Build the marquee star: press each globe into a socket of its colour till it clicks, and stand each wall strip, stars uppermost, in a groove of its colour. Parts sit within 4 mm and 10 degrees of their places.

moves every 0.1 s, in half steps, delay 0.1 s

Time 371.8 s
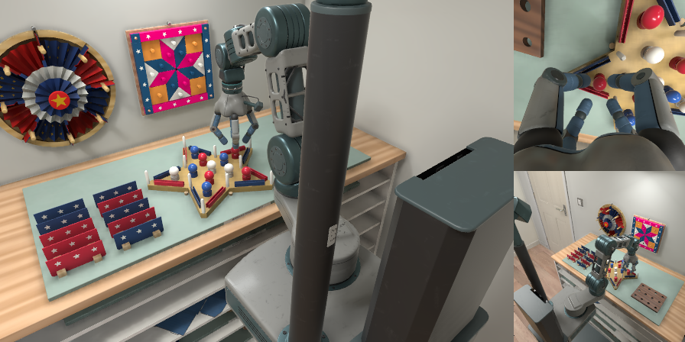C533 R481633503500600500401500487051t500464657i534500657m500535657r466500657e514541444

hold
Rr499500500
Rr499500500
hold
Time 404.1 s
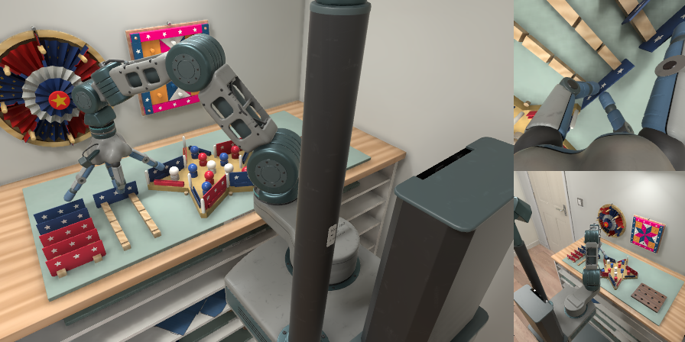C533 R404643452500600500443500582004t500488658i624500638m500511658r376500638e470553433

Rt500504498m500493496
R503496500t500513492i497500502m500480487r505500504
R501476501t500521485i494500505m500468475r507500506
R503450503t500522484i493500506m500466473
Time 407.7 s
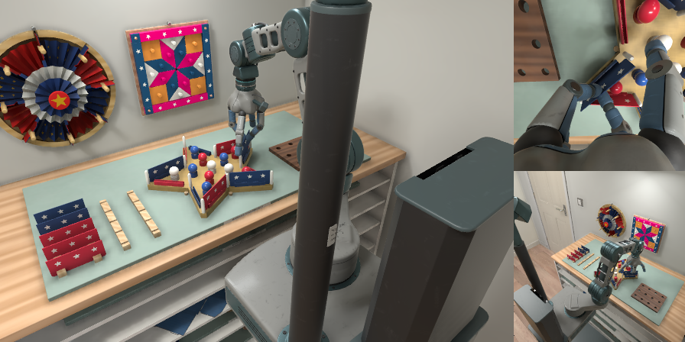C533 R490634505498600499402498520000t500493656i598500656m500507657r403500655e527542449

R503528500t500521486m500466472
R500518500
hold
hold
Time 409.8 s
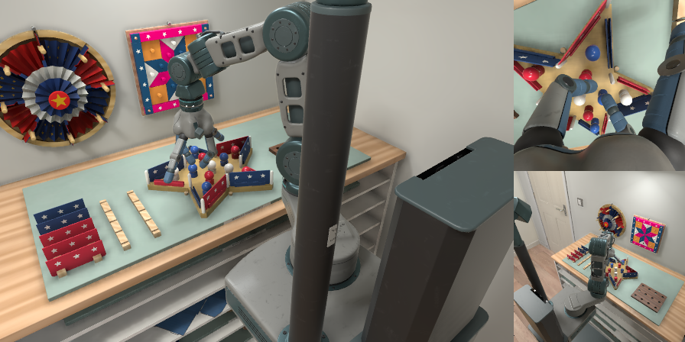C533 R456631463499600501412498547016t500482657i623500639m500518658r377500639e518539433

R429500415499516501500
R430500414500516500500
R430500414500516500500
R429500415500516500500
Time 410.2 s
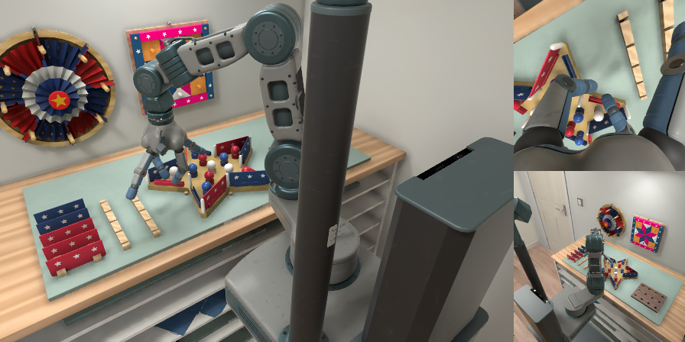C533 R441631444499600501418499557016t500482657i624500638m500518658r376500638e508539429

R430500414497516500500
R430500414497514500500
R429500415500514500500
R429500415500516500500e437512473
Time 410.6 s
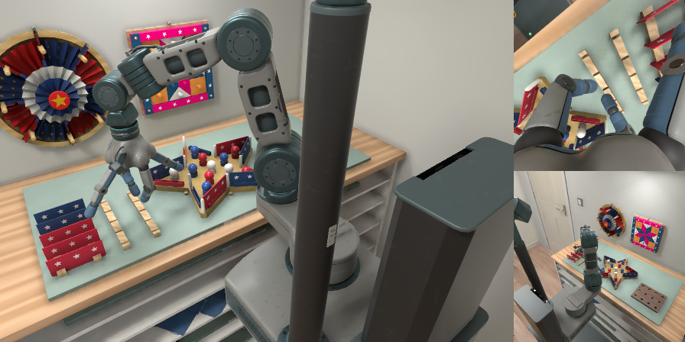C533 R426631426500600500425500566016t500482657i624500638m500518658r376500638e495540423

R430500414499516501500
R432500415499516501500
R430502414500516500500
R430508414500516500500
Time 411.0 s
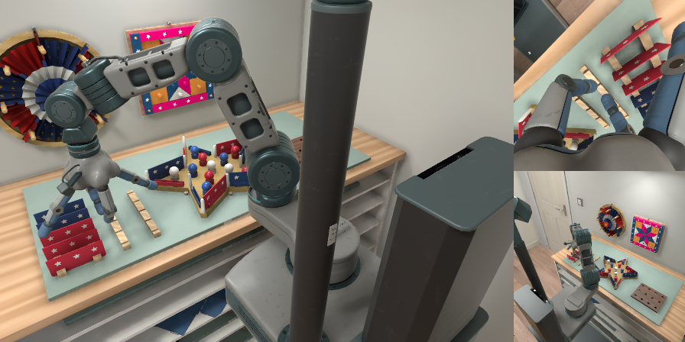C533 R413631410500600500433500574016t500482657i624500638m500518658r376500638e481543416

R435514421499516501500
R451528439499512501500
R467536460500508503500
R484526482
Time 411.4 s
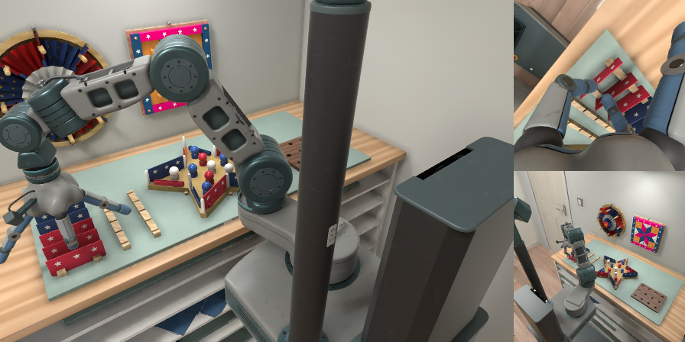C533 R400634393501600500442501581016t500482657i624500638m500518658r376500638e467548406

hold
R500500500500500500500
hold
hold
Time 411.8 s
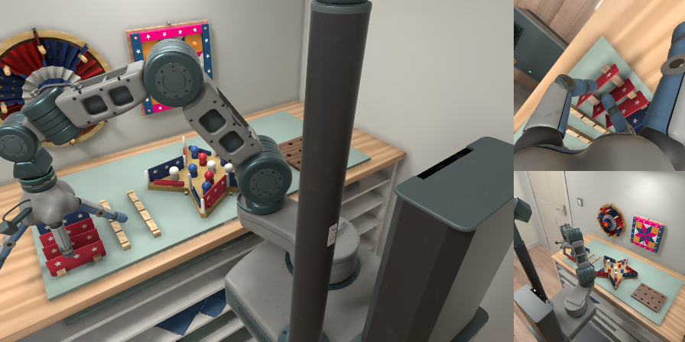C533 R398638391500600500443500582016t500482657i624500638m500518658r376500638e465549404

R501516501t500504500m500494500
R501532501
R500530500t500504500
R500516500t500505500m500494499
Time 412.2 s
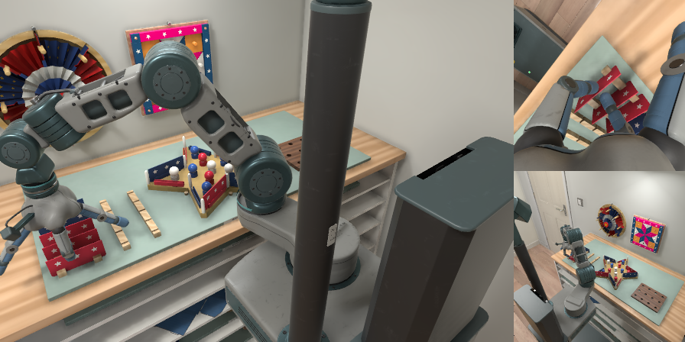C533 R398642391500600500443500582009t500486657i624500638m500513658r376500638e463550404

R501506501m500494499
Rt500505500m500495500
Rt500505500m500496500
R501496499t500504497i500500501m500494496
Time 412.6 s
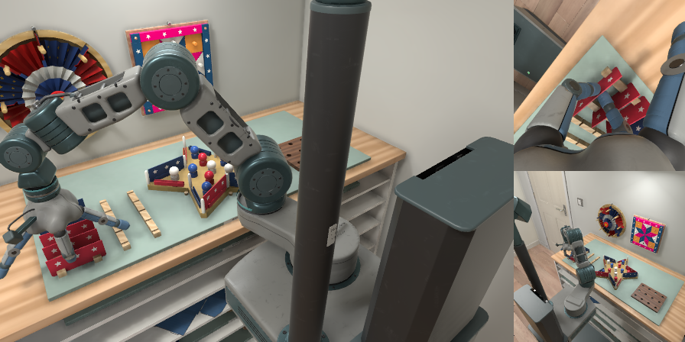C533 R398643391500600500443500582000t500490658i624500638m500508658r376500638e463551404

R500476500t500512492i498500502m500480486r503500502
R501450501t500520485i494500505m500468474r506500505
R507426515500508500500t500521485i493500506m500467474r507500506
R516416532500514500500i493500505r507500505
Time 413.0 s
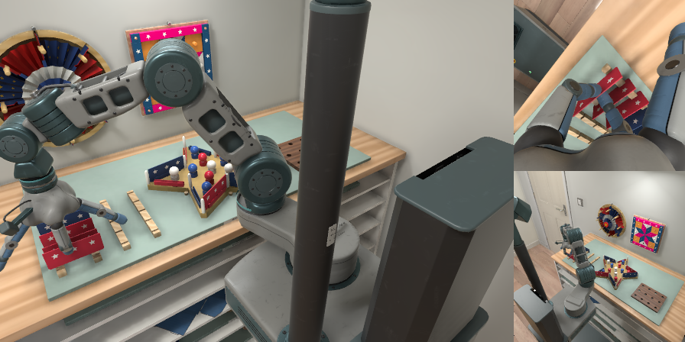C533 R398636391500600500444500583000t500492656i620500641m500506656r380500641e465549404

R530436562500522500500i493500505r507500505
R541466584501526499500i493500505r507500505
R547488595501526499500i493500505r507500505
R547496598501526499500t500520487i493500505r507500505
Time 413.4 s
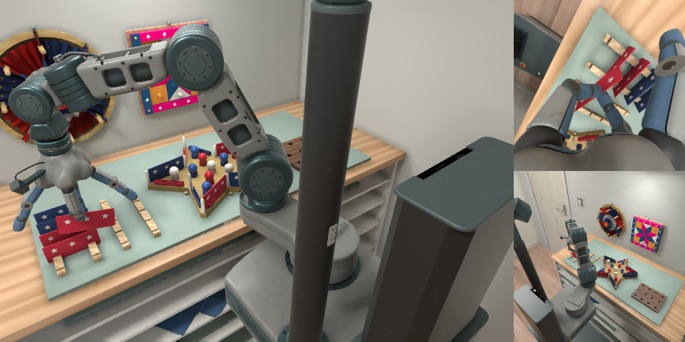C533 R405625405500600501458499591000t500494655i612500647m500506656r388500648e474544410

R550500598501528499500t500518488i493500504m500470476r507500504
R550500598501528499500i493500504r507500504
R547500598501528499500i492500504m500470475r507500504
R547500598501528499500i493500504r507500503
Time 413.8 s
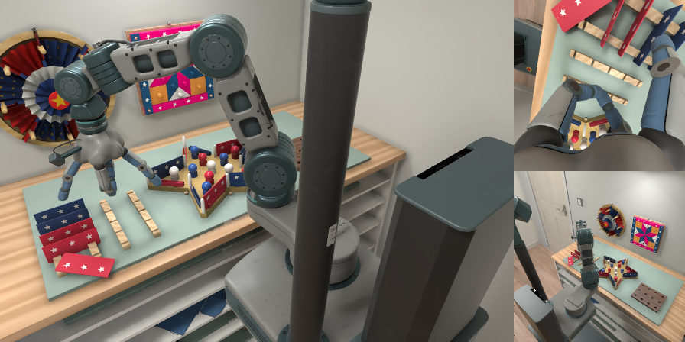C533 R414625423500600501474499597000t500494655i605500652m500505656r395500652e483542419

R547500598501528499500i494500503e535500536
R549500597501528499500r504500501e532502536
R549500597504526498500t500514491i492500503m500475481r507500503e528500532
R546502594504526498500t500507495i492500503m500484488r508500503
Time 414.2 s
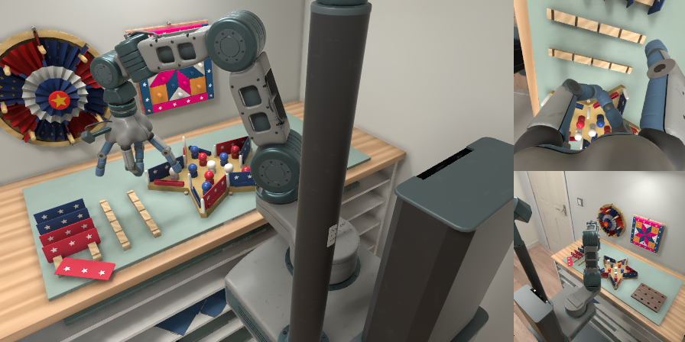C533 R425625447502600502498498600000t500494655i598500656m500506656r403500655e491541427

R538508578501522499500t500501499i492500503m500493495r508500503
R529514559500516500500t500496501i496500502m500501499r504500502
R515510531500510500500i507500497r493500497
Rt500497502i534500479m500502502r466500480
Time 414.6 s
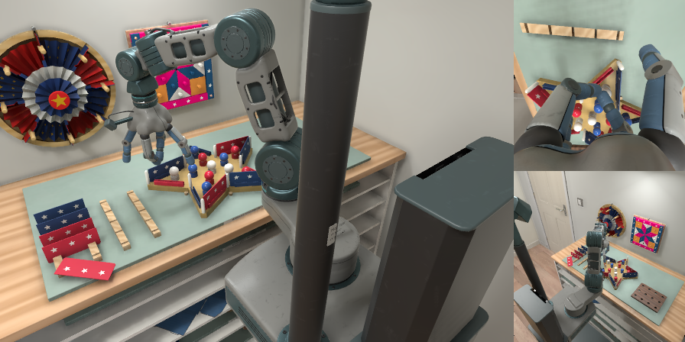C533 R433627462502600502512498599000t500491655i590500659m500508656r410500659e494542432

Rr467500480
Rt500500501m500500501
Rt500502500m500499500
R495500487501498501500t500487500m500515500
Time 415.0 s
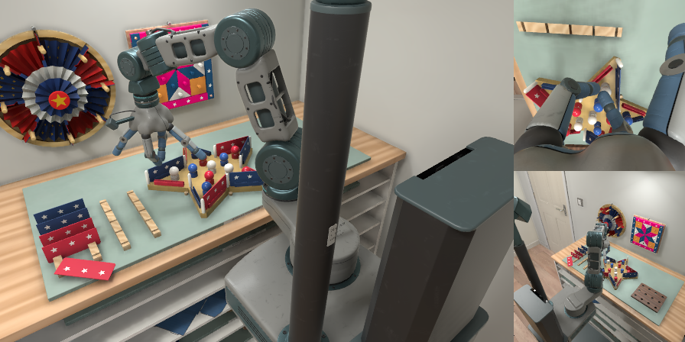C533 R433627462502600502513498599001t500489657i622500639m500509657r378500640e495542433

R487500468t500475500i501500500m500527500
R476500444500498503500
R467500421500498503500
R461500407500496506500t500496500
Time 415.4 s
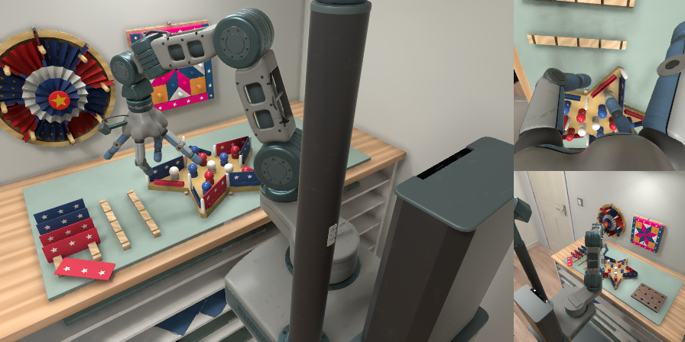C533 R429627454501600503512497599046t500467657i624500638m500532658r376500639e494541430

R460500403500496506500m500502500
R460498403500498506500
R461500405499498504500
R460500403497496506500
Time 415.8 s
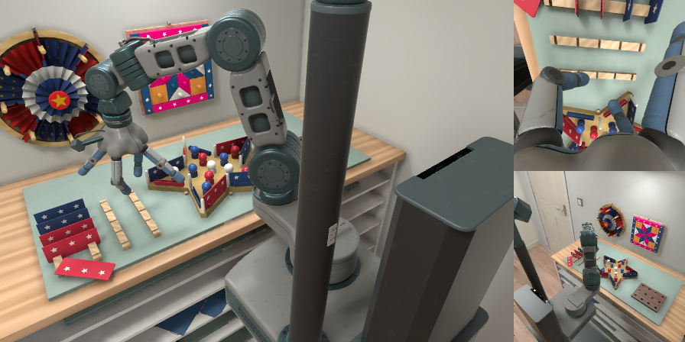C533 R422627436498600503510497599052t500465657i624500638m500535657r376500638e491540423

R458500405499496507500
R460500403500496506500
R460500403500496506500
R460502406500496506500
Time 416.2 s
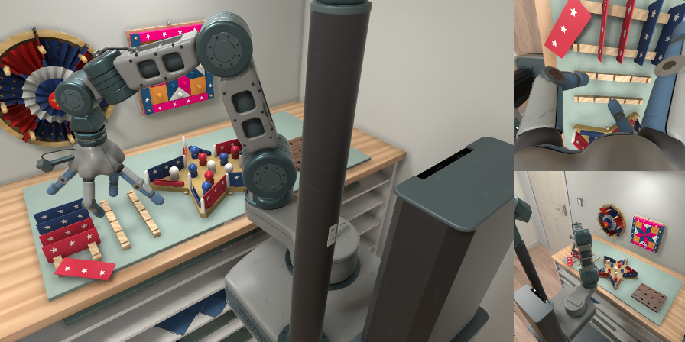C533 R412627413493600503507498600052t500465657i624500638m500535657r376500638e486540416

R461508407497496506500
R464524410497496506500
R469550423500496506500
R478564445500498506500
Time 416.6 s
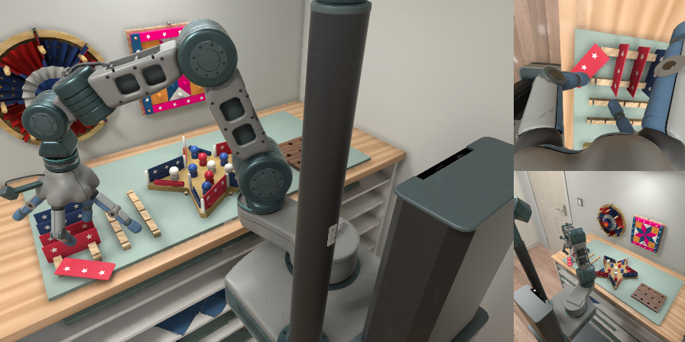C533 R404630393489599502505499600052t500465657i624500638m500535657r376500638e479542407

R488564472
R497546492
R500522500499498501500
hold
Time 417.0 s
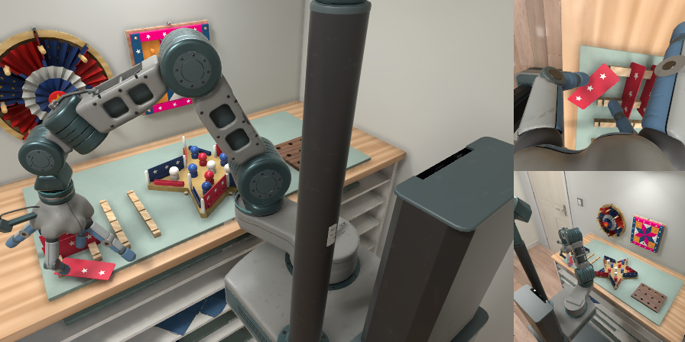C533 R401641388488599502504499600052t500465657i624500638m500535657r376500638e472544403

hold
hold
R497522500
R496542502
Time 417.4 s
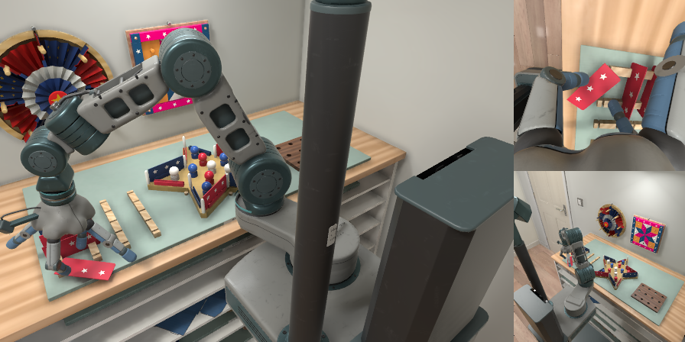C533 R401642388487599501503499600052t500465657i624500639m500535657r376500638e472545403

R496542502
R496528502e489514503
R499514501
hold
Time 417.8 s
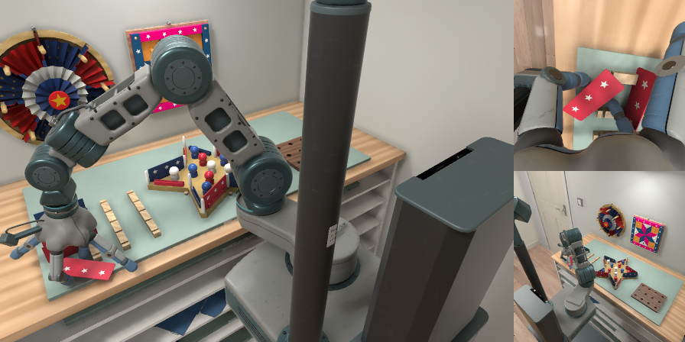C533 R400650388487599502503499600052t500465657i624500639m500535657r376500638e468547402

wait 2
Rm500499500
Rt500504500m500495500
hold
Rt500504500m500495500
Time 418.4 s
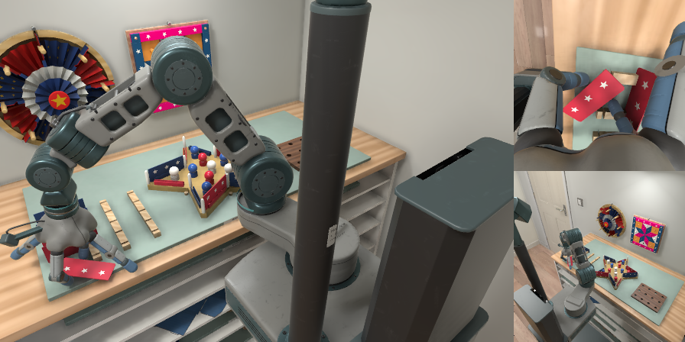C533 R400650388487599501503499600050t500465657i624500639m500534657r376500638e468548403

Rt500504500m500495500
Rt500502499m500496498
Rt500505498i498500502m500491496r503500502
Rt500508497i493500506m500487495r507500506
Ri493500506
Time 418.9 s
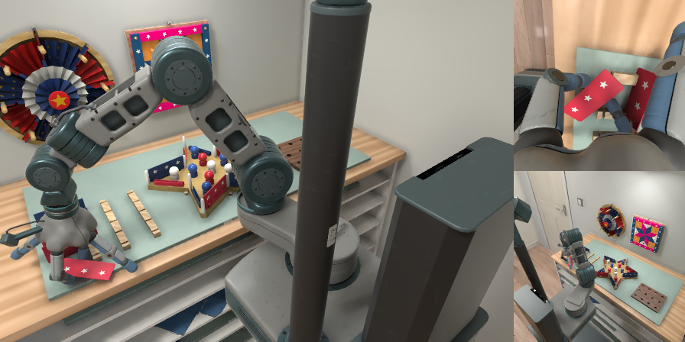C533 R400650388487599501503499600043t500468657i623500639m500530657r377500639e468548403

Ri493500506r507500505
Ri493500505r507500505
Ri493500505r507500505
Ri493500505r507500505
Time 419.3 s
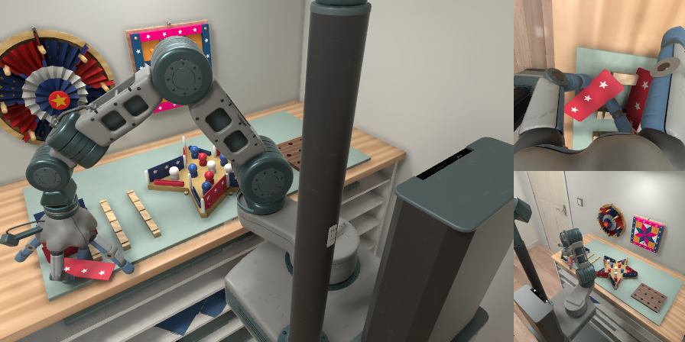C533 R400650388487599501503499600042t500469657i616500645m500530657r384500645e468548403

R500498500i493500505r507500505
R500494500i493500504r507500504
R500490500i497500502r507500504
R500486500
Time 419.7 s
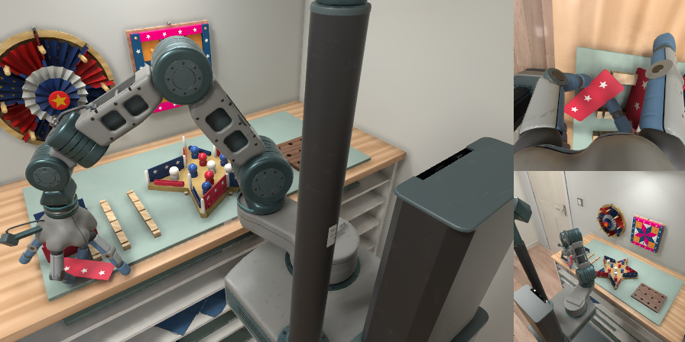C533 R400650388487599501503499600042t500469657i607500652m500530657r393500651e468548403

R500476500i498500501r506500503
R500462500i499500500
R501448501
R500438500i498500501r503500501
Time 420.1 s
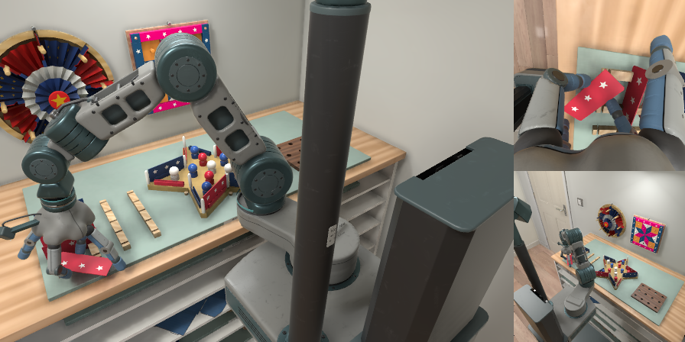C533 R400646388487599501503499600042t500469657i605500653m500530657r399500654e470546403

R500442500i496500502
R500458500
R500476500
Ri497500501
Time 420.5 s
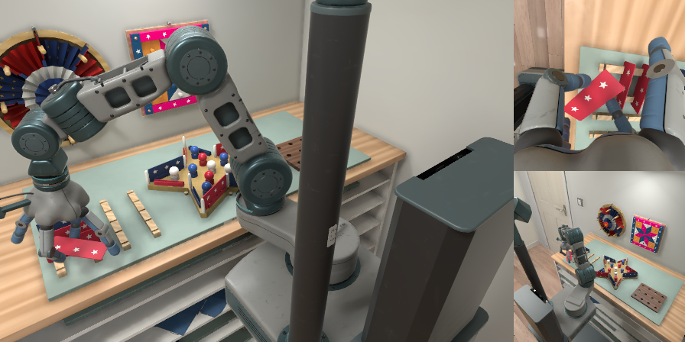C533 R400633388487599501503499600042t500469657i602500654m500530657r403500656e475544404

hold
Ri497500501
hold
R500500500501496501500
R500500500503480500500
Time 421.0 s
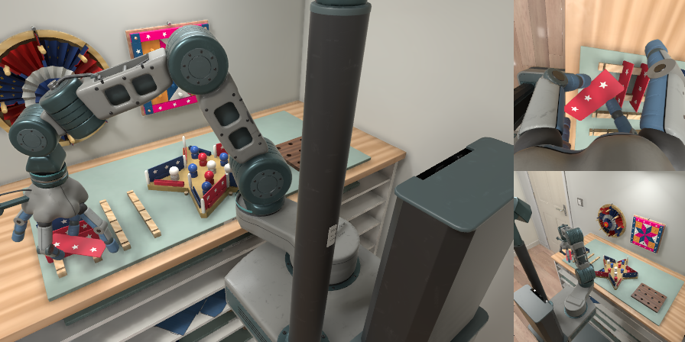C533 R400632388487599501503499600042t500469657i598500655m500530657r403500656e475544404

R500500500506458500500
R500500500510432498500
R500500500513410498500
R500500500513398498500
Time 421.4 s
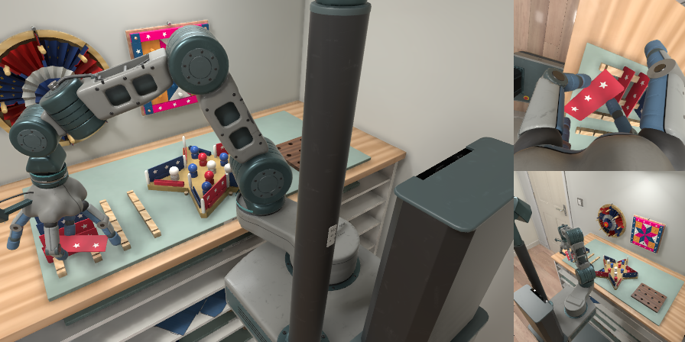C533 R400632388487599502474495596042t500469657i597500656m500530657r403500656e475544404

R501500501514392497500
R501498501516390498500
R501498499516390498500
R500500500514390497500
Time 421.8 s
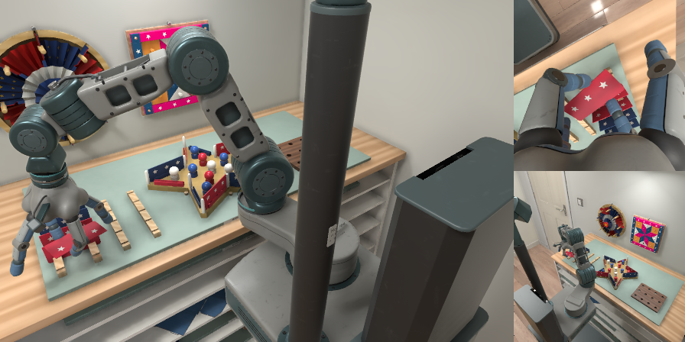C533 R400632388487599502414488550042t500469657i597500656m500530657r403500656e475544405

R500500500514390497500
R500500500514390497500
R501500499516392498500
R500500500514396500500
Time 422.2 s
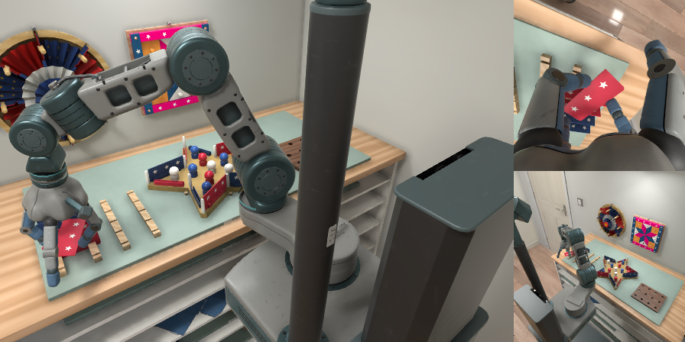C533 R400632388487599502405488471042t500469657i597500656m500530657r403500656e475545405

R500500500513402498500
R500500500511416497500
R503500503510432498500
R520500514506450500500
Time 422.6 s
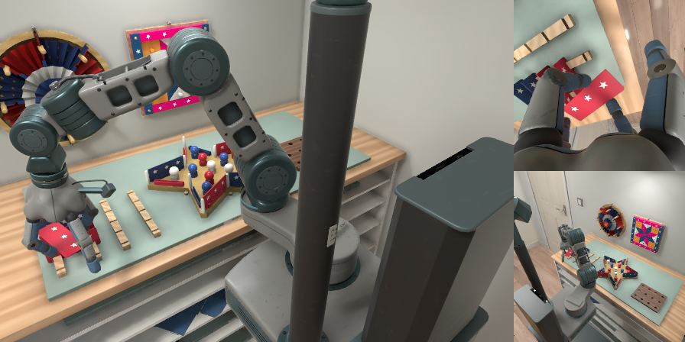C533 R400632388487599502447495415042t500469657i597500656m500530657r403500656e475545405

R537498528503462497500
R549498536501464496500
R549500536501462496500
R550500537500462497500
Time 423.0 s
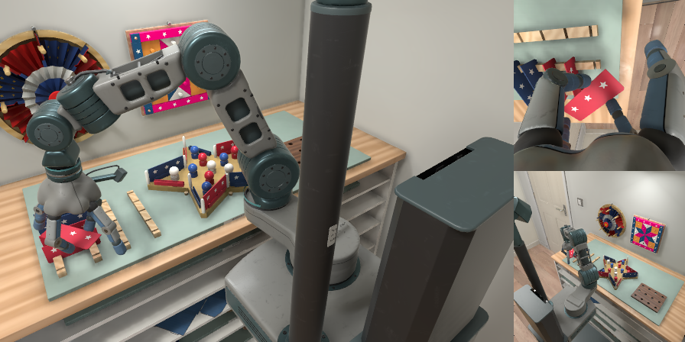C533 R407632393488599501478498402042t500469657i597500656m500530657r403500656e480543410

R550500537501462496500
R552500539503460497500
R552502536503460497500
R550504537501460496500
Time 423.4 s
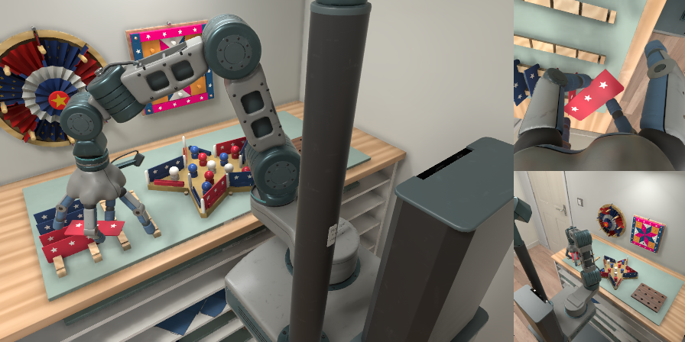C533 R418632401490599499507499400042t500469657i597500656m500530657r403500656e490541415

R549508536501460496500
R546518536501462496500
R543526533501462496500
R534540525501462496500
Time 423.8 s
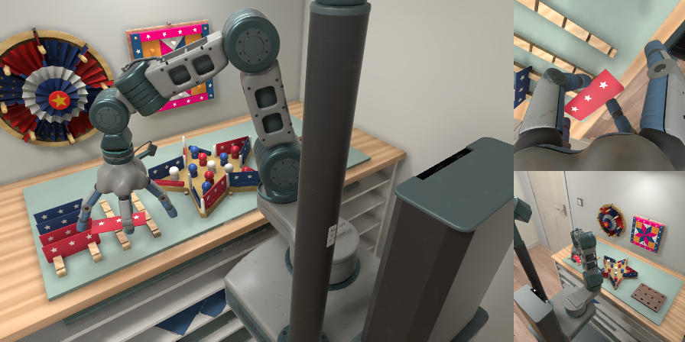C533 R428634408493600497536500407042t500469657i597500656m500530657r403500656e498540420

R524554518503464497500
R513564510501478499500
R504562504
R500538500
